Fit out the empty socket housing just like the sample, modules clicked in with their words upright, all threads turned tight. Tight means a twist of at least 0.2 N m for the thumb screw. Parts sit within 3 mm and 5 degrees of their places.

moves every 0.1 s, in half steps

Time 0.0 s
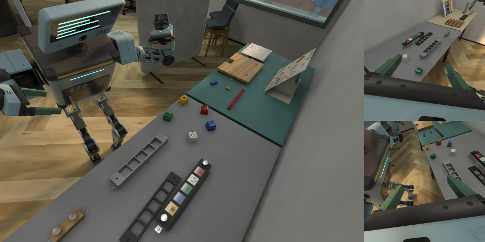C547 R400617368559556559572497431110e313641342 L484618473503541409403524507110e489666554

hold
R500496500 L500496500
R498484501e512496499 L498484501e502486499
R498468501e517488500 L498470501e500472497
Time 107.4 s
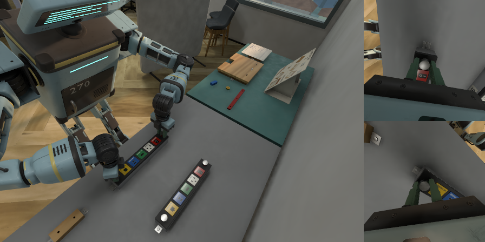C547 R450687335500600500478500598024e381623301 L493686394500600500580500440025e515629468

hold
R500500500500510500500 L498500501500508500500
R500500500500550500500 L498500501500550500500
R500500500500592500500e497504500 L498500501500594500500e504482499
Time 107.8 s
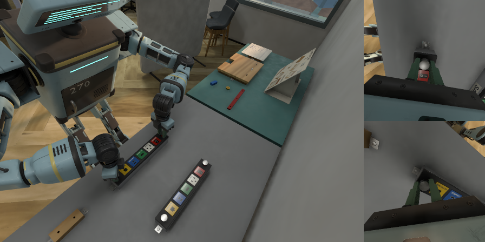C547 R450687335500600500486500599023e380623301 L493686394500600500576500435023e515629468

R500500500501612502500 L498500501500614500500
R500500500501616502500 L498500501500620500500
R499500498501616502500 L498500501500620500500
R499500498501616502500 L498500501500618500500e503480498
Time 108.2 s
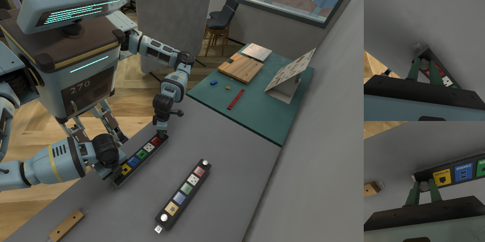C547 R450687335500600500563500577023e380625301 L493687394500600500502500400023e516625467

R499500498501618502500 L498500501500620500500
R499500498501618502500 L498500501500620500500
R499500498500618503500 L498500501500620500500
R499500498500616503500 L498500501499618498500
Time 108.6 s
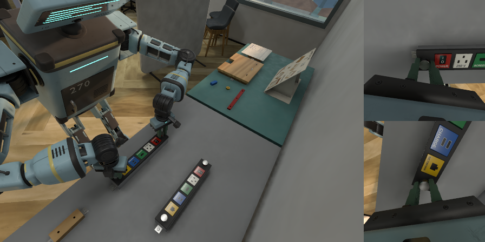C547 R450687335501600500599499489023e379628302 L493687394500600500416500445023e516622467

R498500497500618503500 L498500501499618498500
R498500497500618503500e498508501 L498500501502620499500e503482495
R498500497502616503500 L498500501502620499500
R496500498502618503500 L498500501502620499500
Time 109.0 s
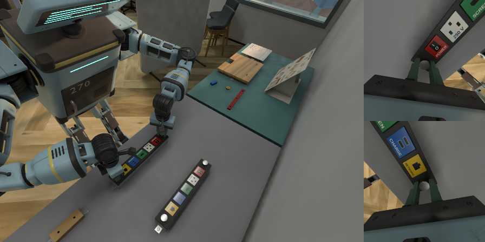C547 R450687335501600500555499416023e379631303 L493687394499600500405500531023e517619466

R496500498501618504500 L498500501500618497500
R496500498502618503500 L498500501499618498500
R496500498502618503500 L498500501499620498500e502484496
R496500498502618503500 L500500500499620498500
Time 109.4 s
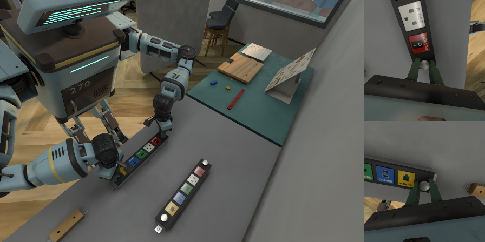C547 R450687335501600500470500405023e378635304 L493687394499600500464500593023e517617466

R497500500502616503500 L500500500499618498500
R497500500501618502500 L500500500499618498500
R497500500501618502500e497514505 L500500500499620498500
R497500500501616502500 L500500500499620498500
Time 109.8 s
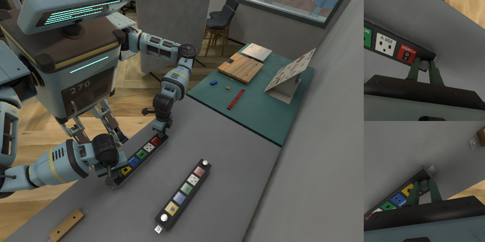C547 R450687335501600500407501462023e378639305 L493687394500600500550500587023e517615465

R497502500501618502500 L500500500499618498500e499486496
R497502500502618503500 L500500500500618500500
R497502500502618503500 L500500500500618500500
R499502498502608503500 L498500501500610500500
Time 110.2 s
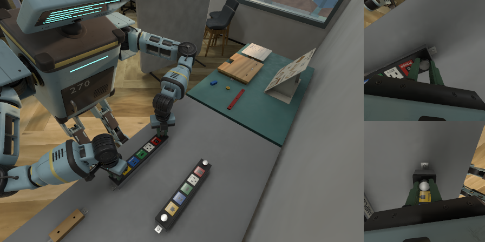C547 R450687335501600500412501548023e378643308 L493687394500600500599500515023e517612465

R499502498501568502500 L498500501500570500500
hold
R499502498501504502500
hold
